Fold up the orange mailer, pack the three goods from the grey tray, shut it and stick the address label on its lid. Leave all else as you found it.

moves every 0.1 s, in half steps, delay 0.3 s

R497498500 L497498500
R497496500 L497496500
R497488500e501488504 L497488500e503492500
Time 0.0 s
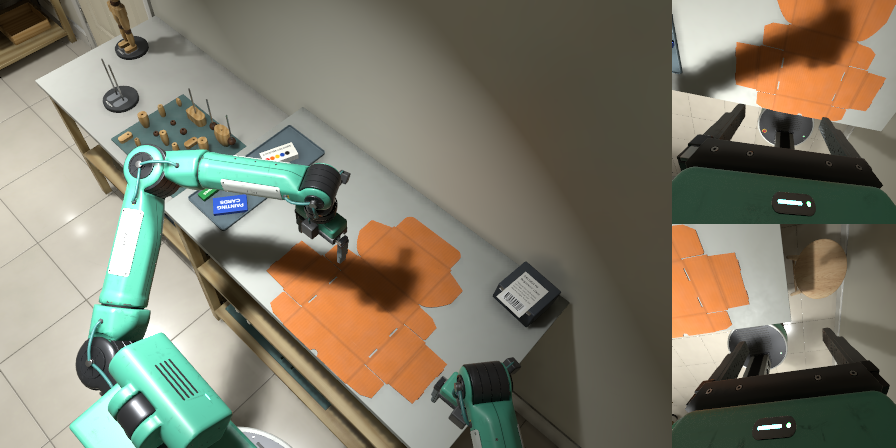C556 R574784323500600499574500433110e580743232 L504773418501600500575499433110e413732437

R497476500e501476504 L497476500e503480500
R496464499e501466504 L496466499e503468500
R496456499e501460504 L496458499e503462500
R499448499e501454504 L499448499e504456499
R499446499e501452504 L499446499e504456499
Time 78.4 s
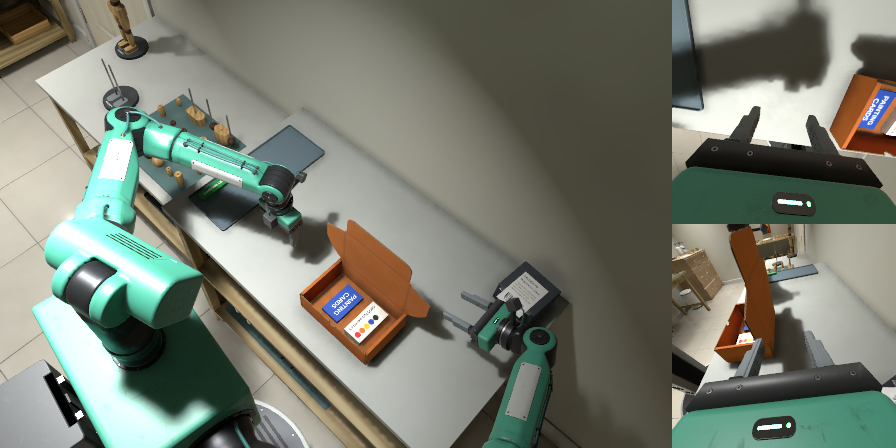C556 R582799394432534564568500573059e572760281 L475813452500600501572500431069e388743475

L414498580500498500497
L416498579
L416498579
L416498579501498502500
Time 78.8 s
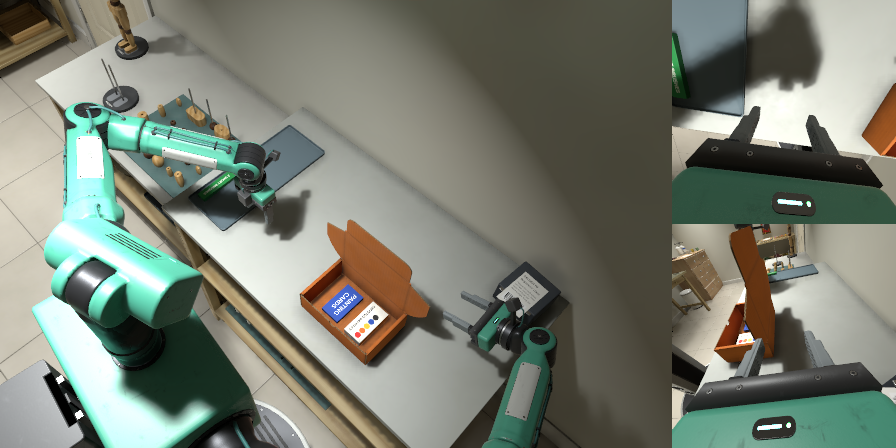C556 R582799394431534564568500573059e572760281 L457813469500600500573500432069e368736471

L414498580
L417498581
L417502581
L420520575502498499500
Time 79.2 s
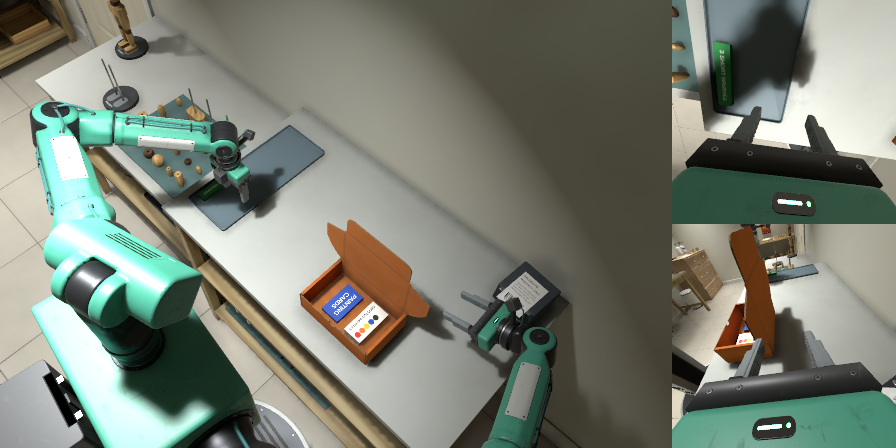C556 R582799394432535564568500573059e572760281 L440813487500600500574500432066e354730466

L427536566
L455528539
L485508513
L499498498501500502500
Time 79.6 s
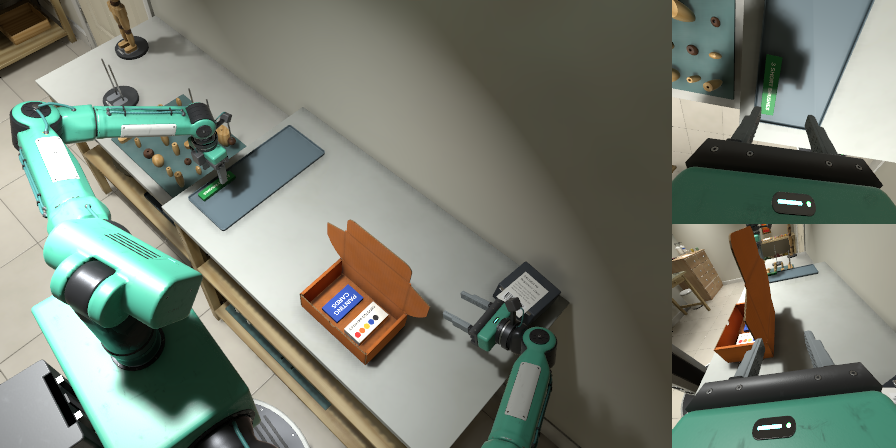C556 R582799394432535564568500573059e572760281 L423816503501600500574500433066e346726462

hold
hold
hold
hold
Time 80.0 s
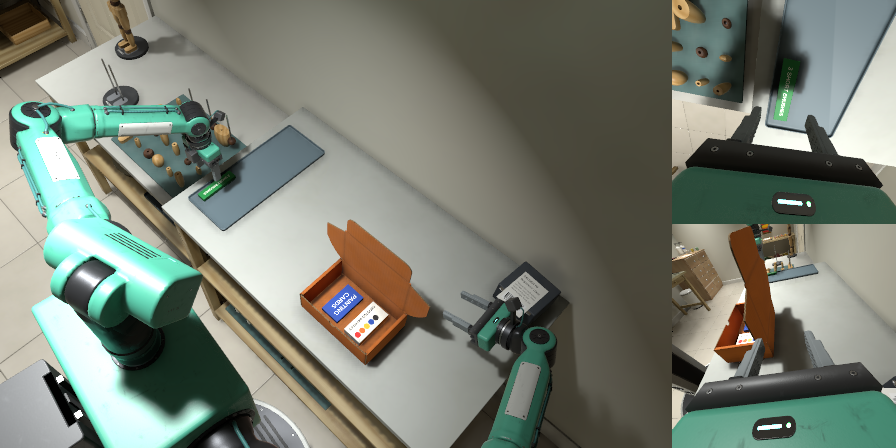C556 R582799394432535564568500573059e572760281 L419819507500600500574500433066e346726461

L503496496
L504494495
hold
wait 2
L506528503500500500496
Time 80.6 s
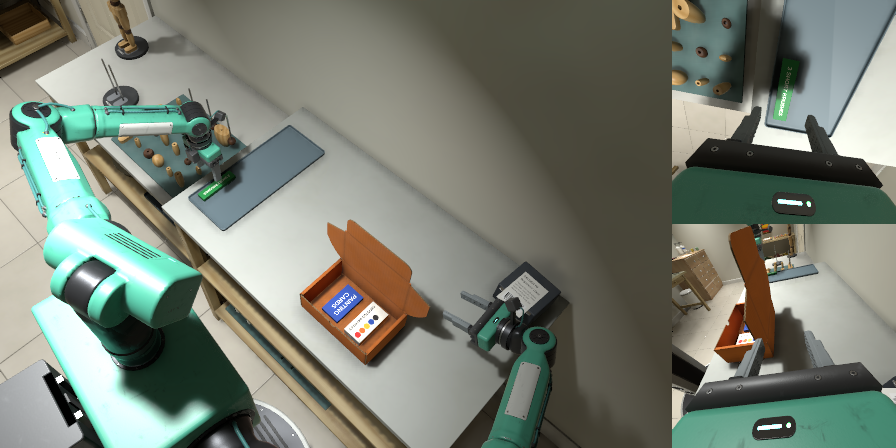C556 R582799394432535564568500573059e572760281 L419818507500600500574500433066e346726461

L511560508500502500500
L513578507500502500496
L507572505e536526519
L503554501502500499496e529516516
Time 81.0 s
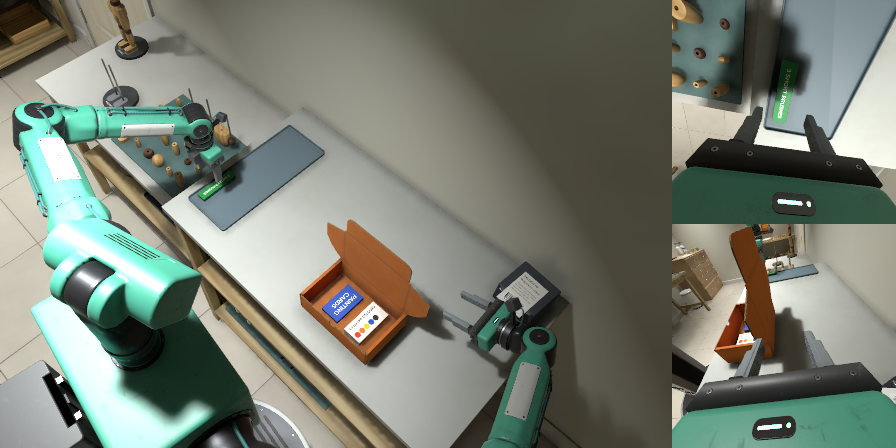C556 R581799394432535564568500573059e572760281 L420822507500600500574500433062e347727462

L502532499e519510510
L500514496500500500496e512512505
hold
L499498498500500500496
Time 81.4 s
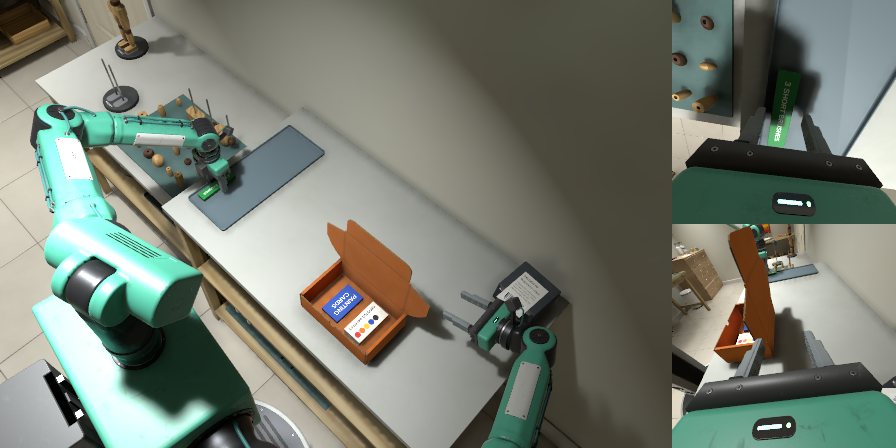C556 R582800394432535564568500573059e572760281 L422836509500600500574500432054e354732465

hold
L499498498502500499496
hold
L499498498500500500496
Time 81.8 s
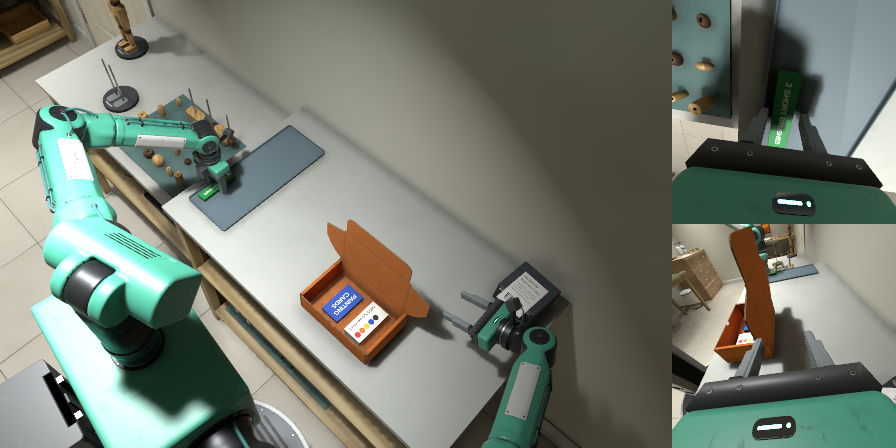C556 R582799394432535564568500573059e572760281 L422837509500600500574500433046e354733466

hold
L501498497500500500496
hold
L501498497500500500496
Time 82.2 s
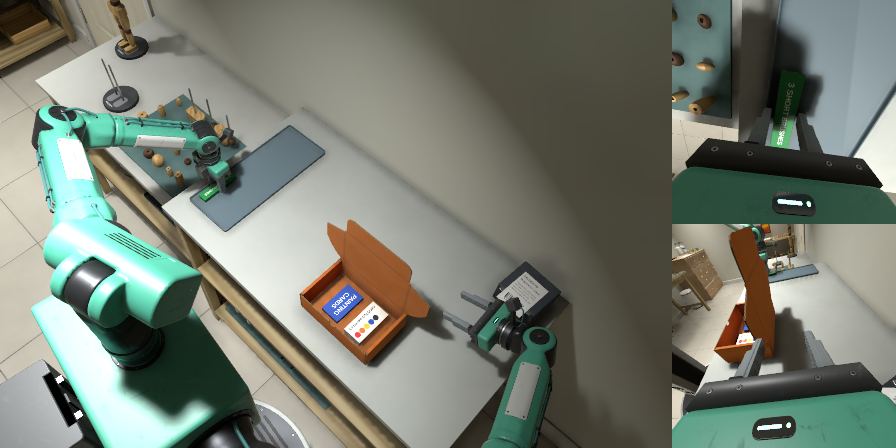C556 R582799394432535564568500573059e572760281 L422837509500600500574500433038e354733466

hold
L499498498500500500496
hold
L499498498500500500496
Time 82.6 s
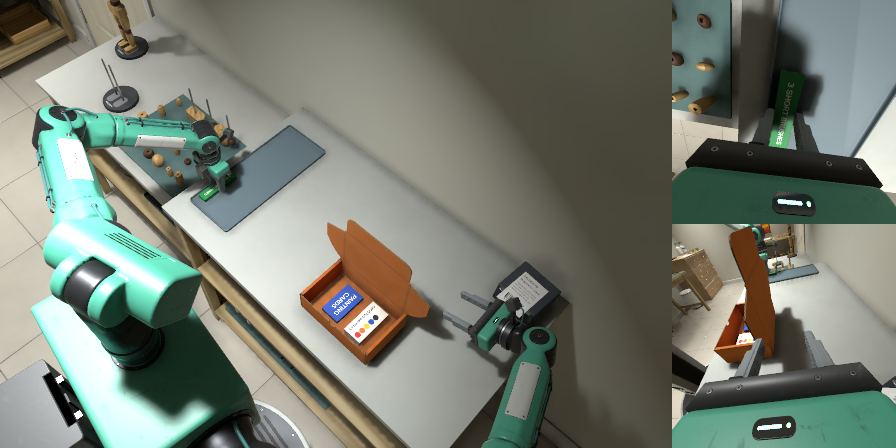C556 R582799394432535564568500573059e572760281 L422837509500600500574500433030e354733466

L499498498500500500505
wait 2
L501452497
L503406496
L508384489
L518392474500502500500
L543424450
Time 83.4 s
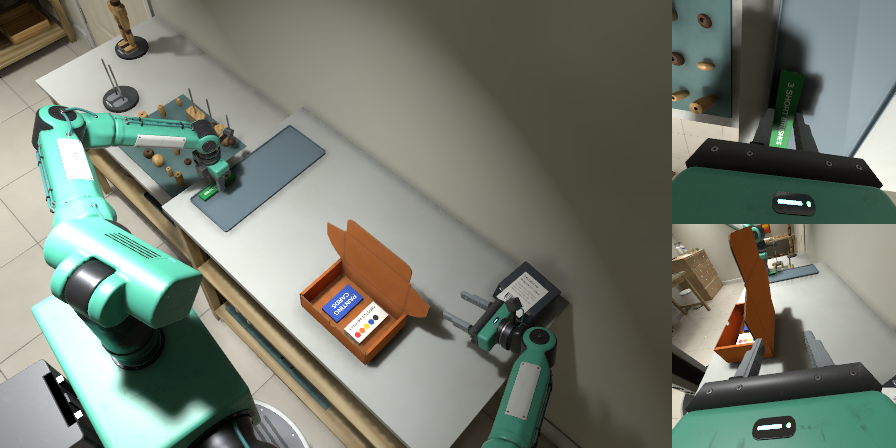C556 R582800394432535564568500573059e572760281 L422835509500600500574500432029e353732465

L565462431
L577488417
L580496414
L579498412500502500500e549520525
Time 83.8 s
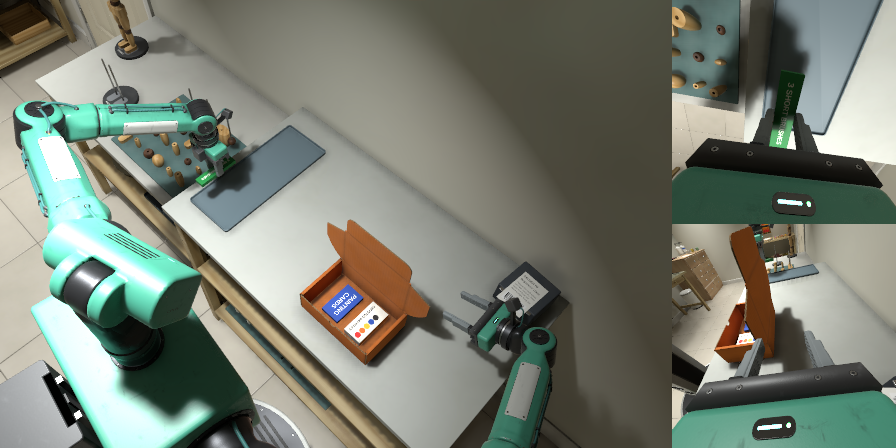C556 R581799394432535564568500573059e572760281 L426814504500600501573500432029e348726463

L578498415
L579498416
L577500413
L577498413499502498500
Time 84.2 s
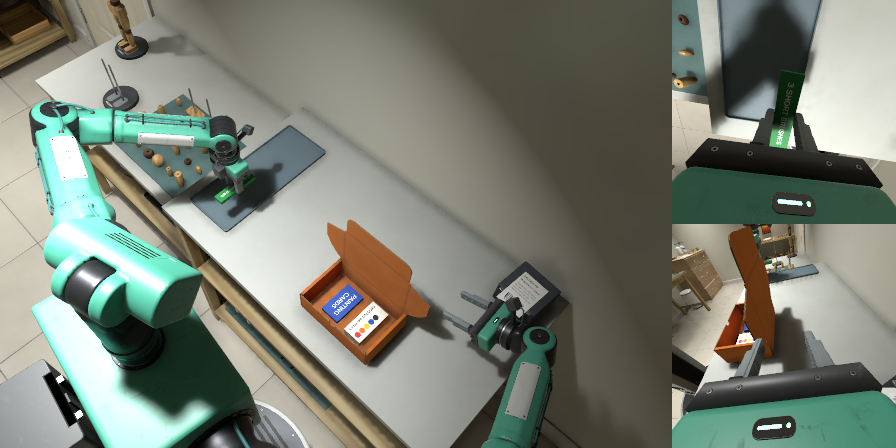C556 R582800394431535564568500573059e572760281 L442812487500600501573501432029e355730466

L578498415e580526524
L578498415
L578498415
L578498415500502500500
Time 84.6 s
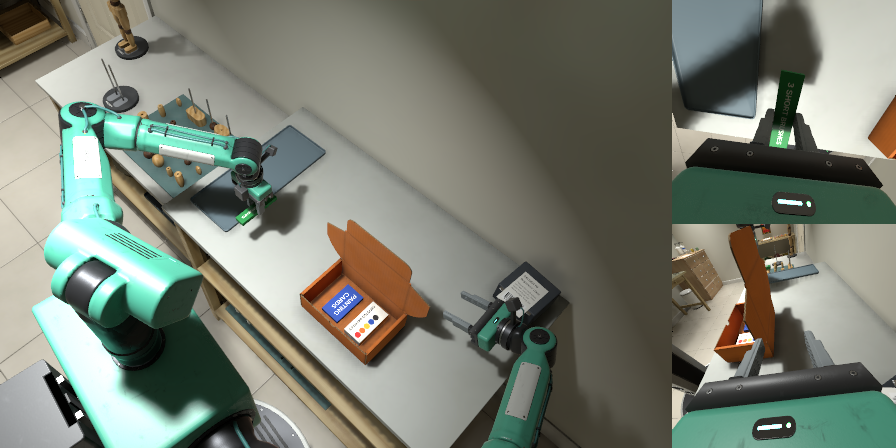C556 R582800394432535564568500573059e572760281 L459812469500600501572501431029e368736471

L579498416
L579498416
L580500418e611526497
L580500418e614522491
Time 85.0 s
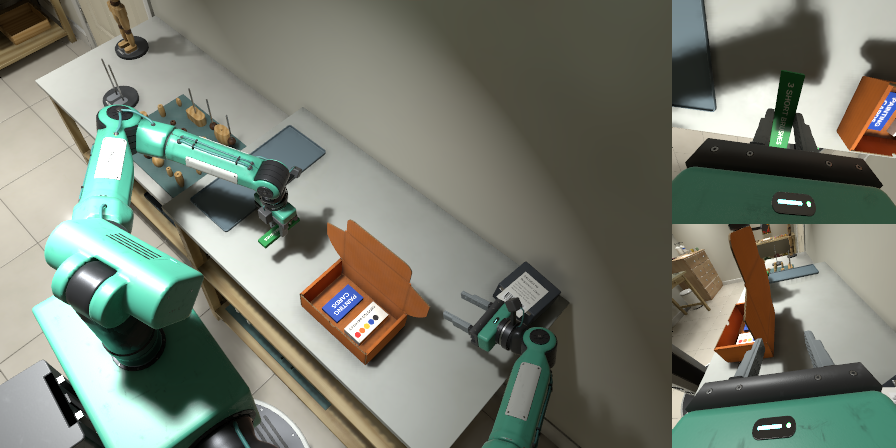C556 R582800394432535564568500573059e572760281 L476812452500600501572501431029e386742475

L580498418
L578498419
L578498419
L580498418
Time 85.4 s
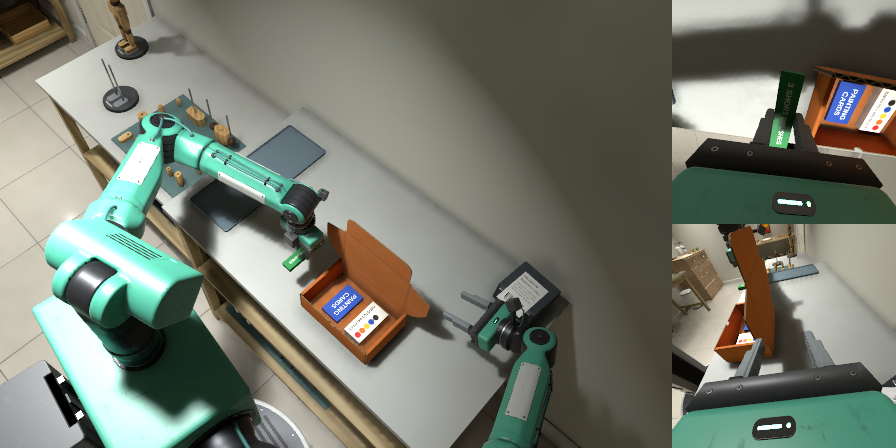C556 R582800394431535564568500573059e572760281 L493813434500600501572501430029e409748475

L576498423e602512461
L548498450
hold
hold
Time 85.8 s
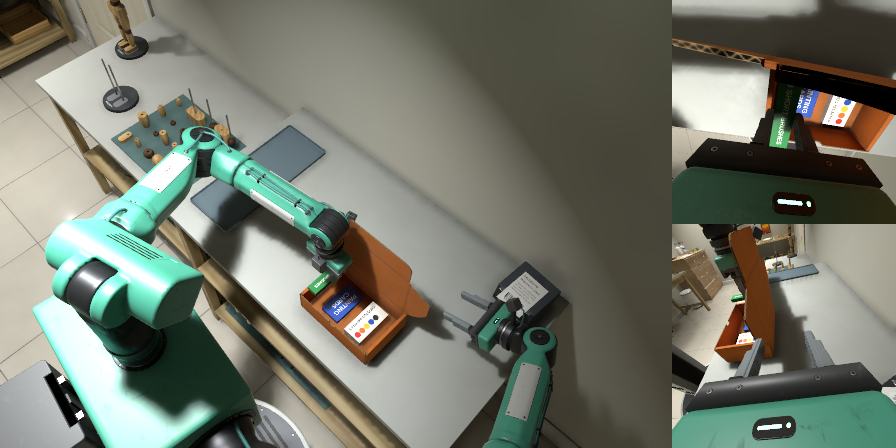C556 R582800394431534564568500573059e572760281 L510813418500600501572501430029e432753468

hold
hold
hold
hold
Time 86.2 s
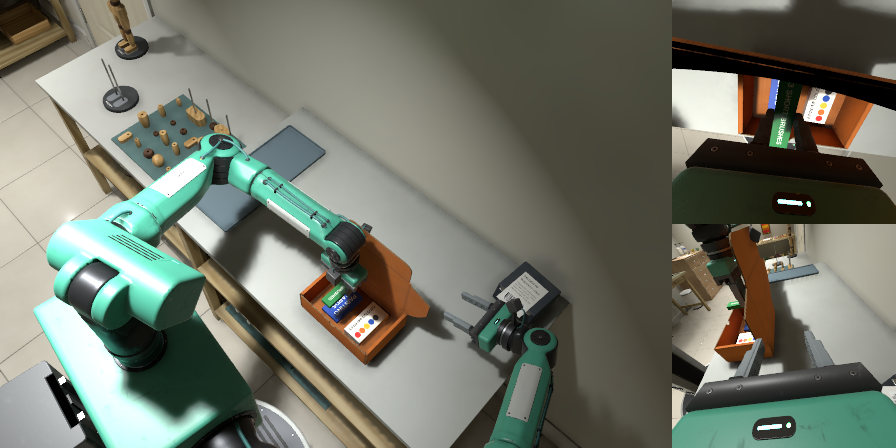C556 R582800394431534564568500573059e572760281 L516813411500600501572501430029e440754465

L497500502
hold
hold
hold
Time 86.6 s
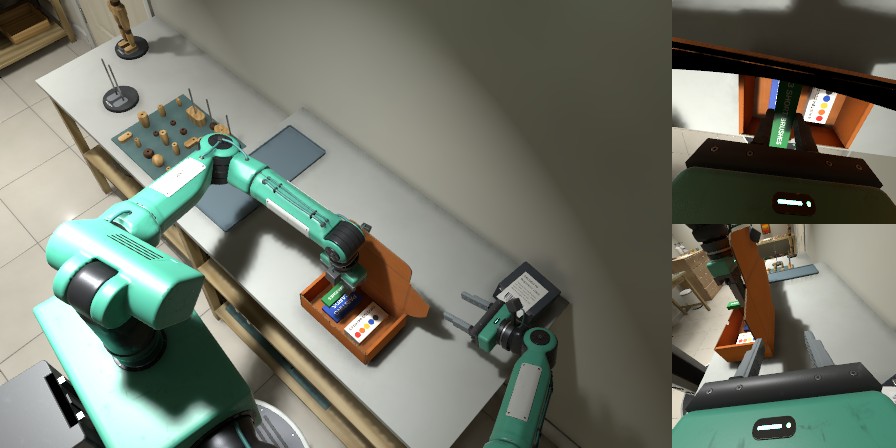C556 R582800394431534564568500573059e572760281 L516813411500600501572500430029e440754465

L499532503
L501568506
L500586504
L499580503
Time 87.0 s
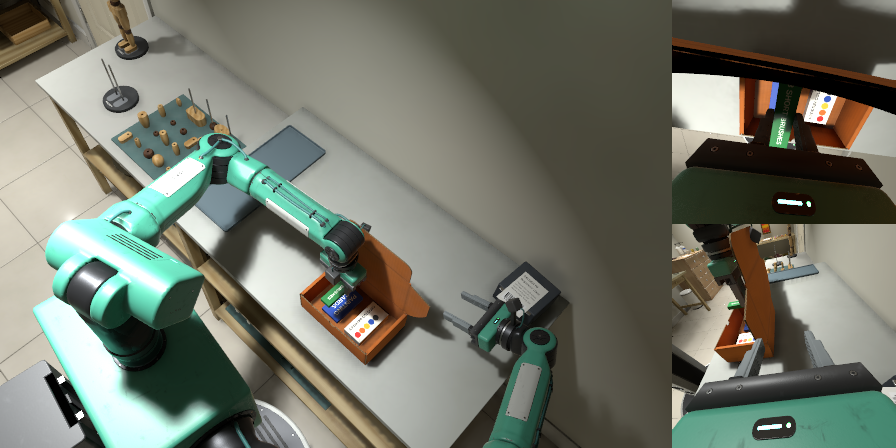C556 R582800394431534564568500573059e572760281 L516813412500600501572500430029e440754465

L497566502
L497546499e501516493
L497522499
hold
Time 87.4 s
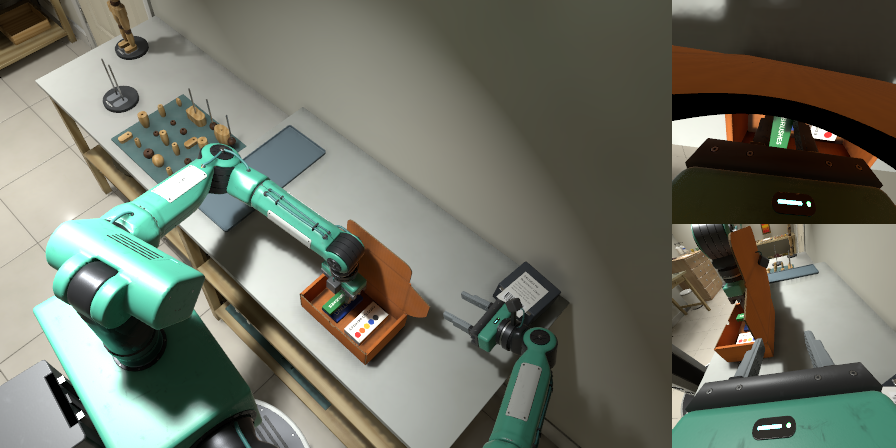C556 R582800394431534564568500573059e572760281 L516829413500600501572501430029e439761462

L498502501
hold
L498502501500500500511
hold
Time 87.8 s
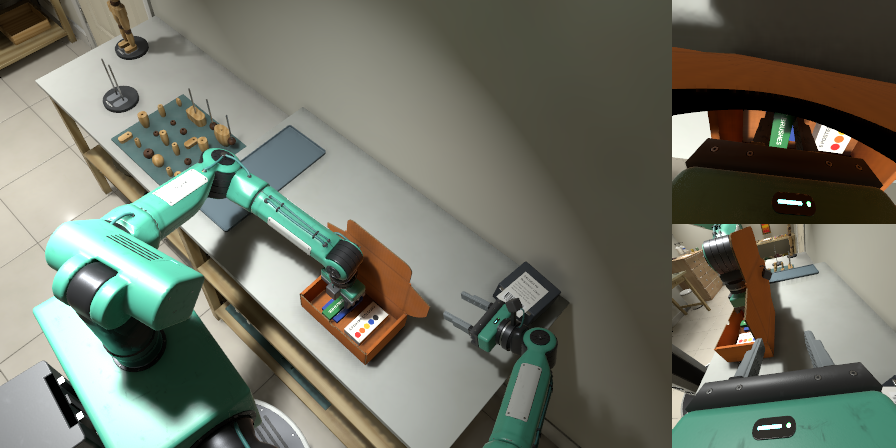C556 R582799394432534564568500573059e572760281 L516835412500600501572500430029e439763462

hold
hold
L497488499
L497454499
L496422500499502498500
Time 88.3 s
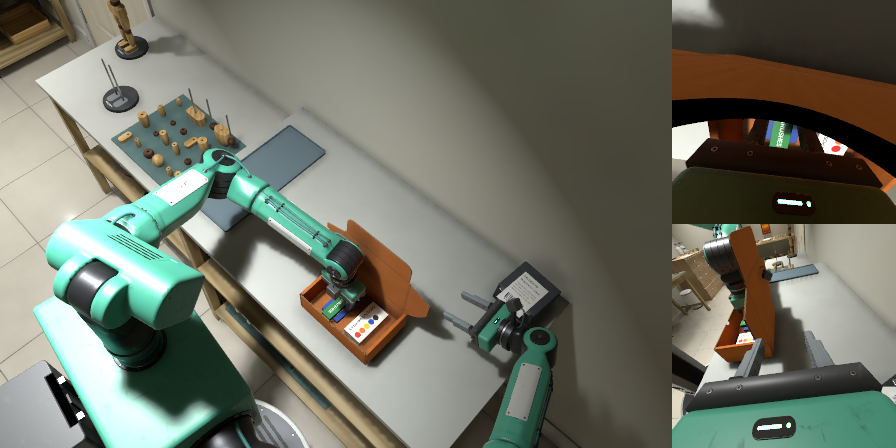C556 R582800394431534564568500573059e572760281 L516835413500600501572501430040e439764461

L494424501495510491500
L492446502494520485500
L489462501492526482500
L489466501491528480500
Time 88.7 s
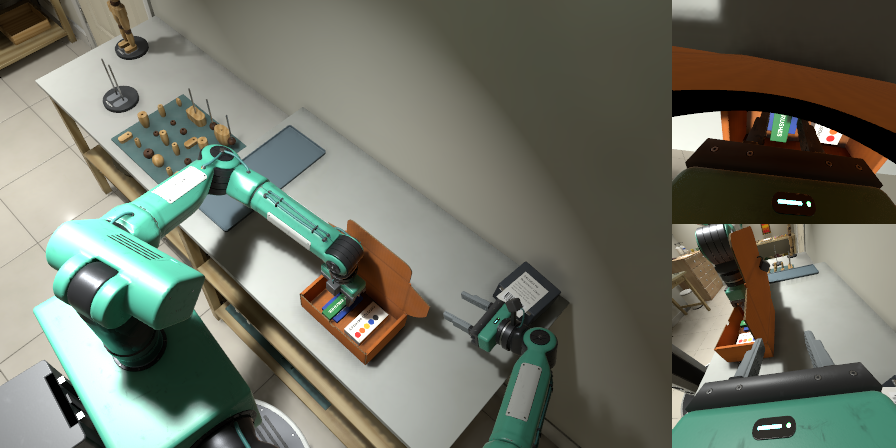C556 R582800394431534564568500573059e572760280 L516827413501600501571500430040e438760463

L486468503491526480500
L482468505491526480500e447482520
L480468505491526480500
L480468505491526480500
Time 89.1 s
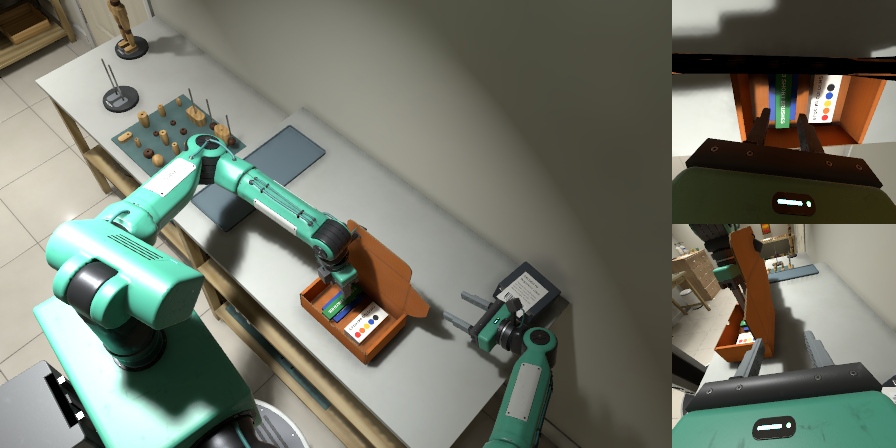C556 R582800394431534564568500573059e572760281 L515817413513599494558488419040e430757468

L480470505489528481500
L478470506489528481500
L478470506490526478500
L478470506490526478500
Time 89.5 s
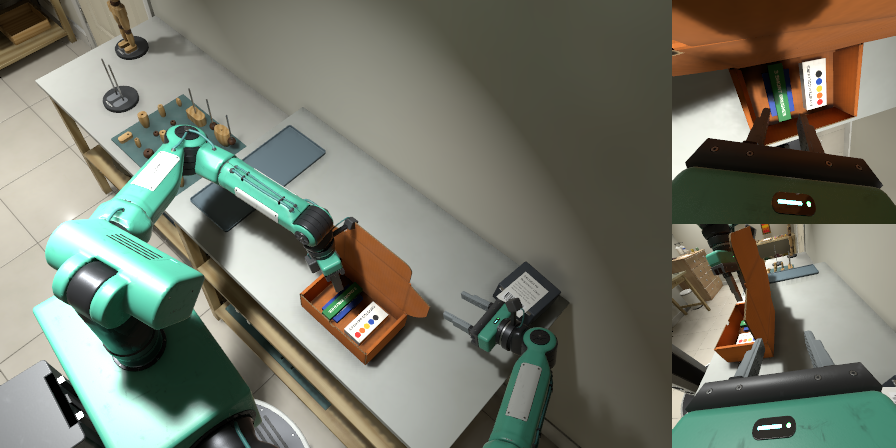C556 R582800394431534564568500573059e572760281 L511811414525596484539475411040e418753472

L478472506491526480500
L481470506493526479500
L486468512495524475500
L492466518499522470500
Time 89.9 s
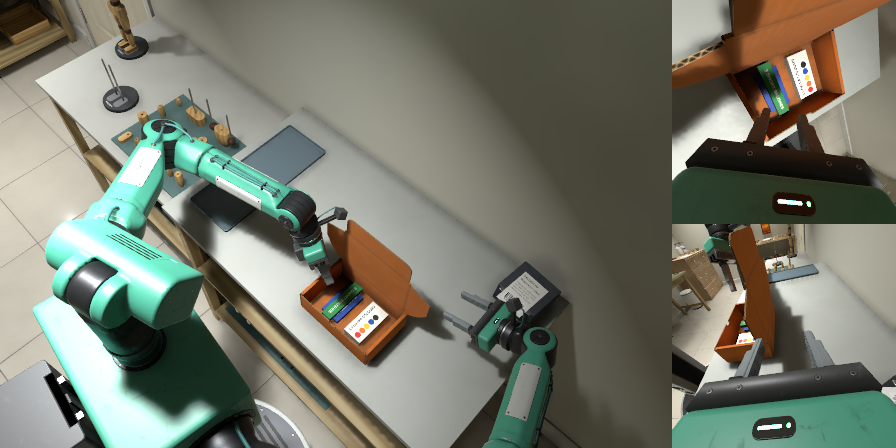C556 R582800394431534564568500573059e572760281 L507805416534589471516464408040e405751474

L494464522503520469500
L498464524502518467500
L498464524502520467500
L497464523502520467500
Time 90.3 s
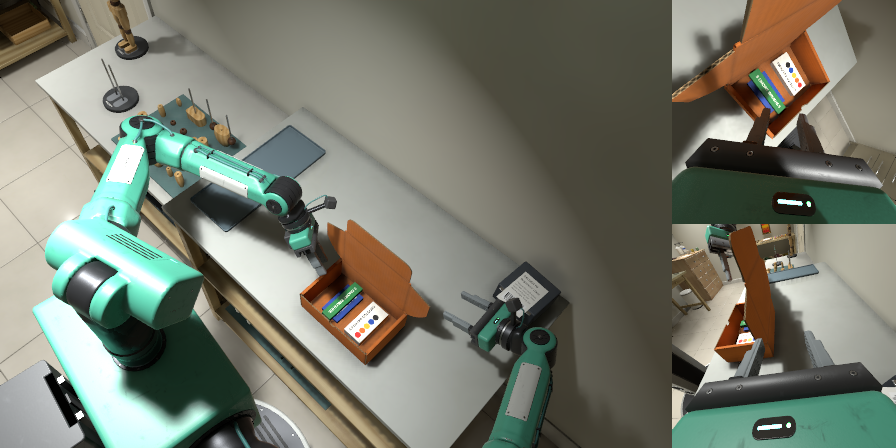C556 R582800394431534564568500573059e572760281 L504799418543581461492461408040e394749474

L497464523502520467500
L498464524502520467500
L500464525503520469500
L502466524503520469500
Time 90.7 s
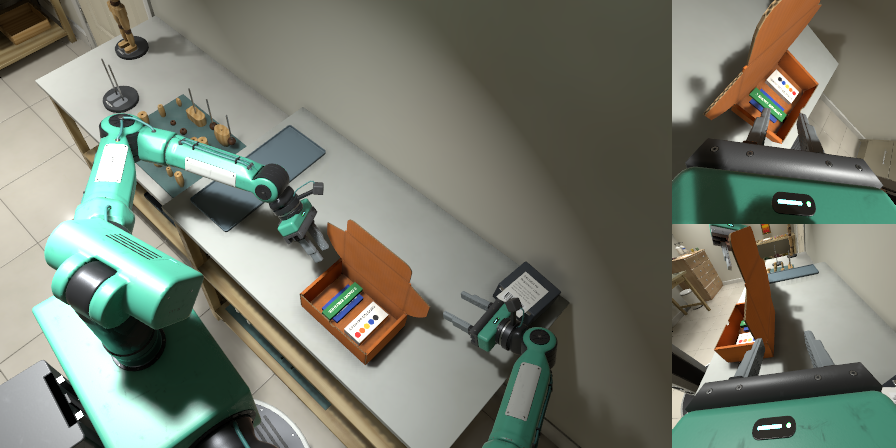C556 R582799394432534564568500573059e572760281 L504791424556570455471466410040e383747473

L509470525502520467500
L514474529502520467500e500516496
L520480528502520467500
L526484529504520466500
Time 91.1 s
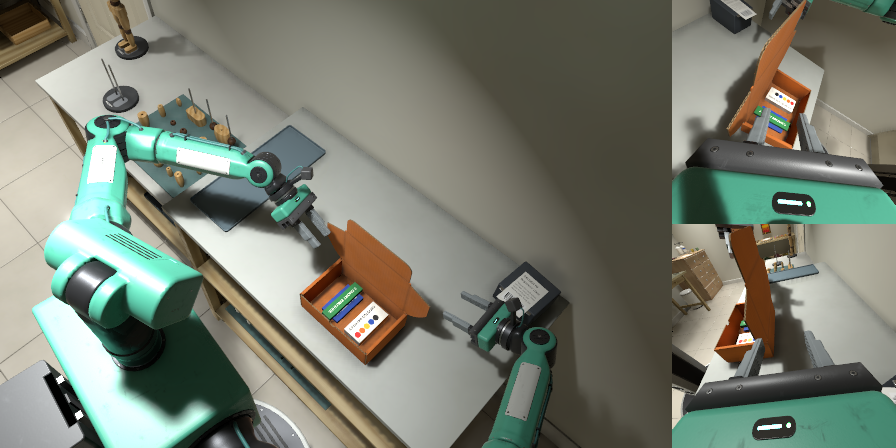C556 R582799394432534564568500573059e572760281 L504784429563557448451477416040e377747472

L536490530504518470500
L539492533502514476500
L525496520501508486500
L508498507501502493500
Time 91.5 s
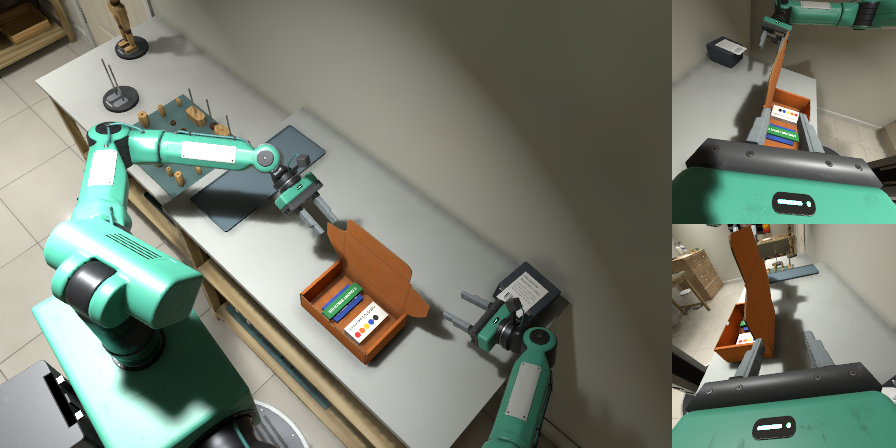C556 R582799394432535564568500573059e572760281 L508780435567542439436492424040e378752471

hold
hold
hold
hold
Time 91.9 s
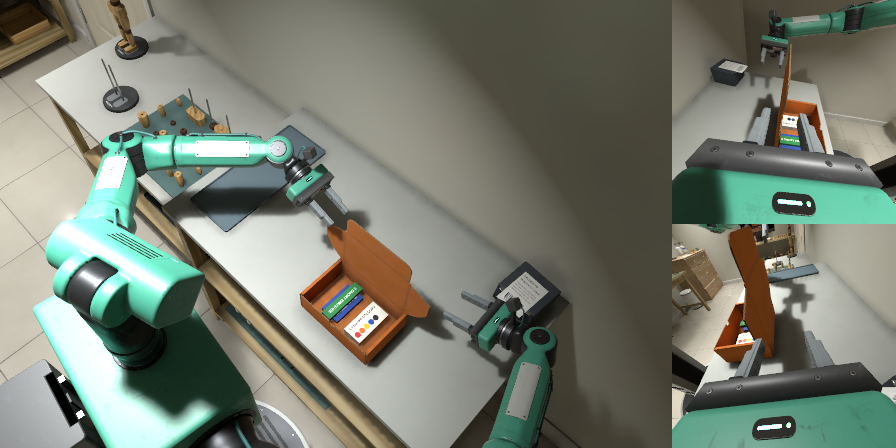C556 R582800394431535564568500573059e572760281 L514779440567534434430500429040e383758470

L501498497
hold
hold
hold
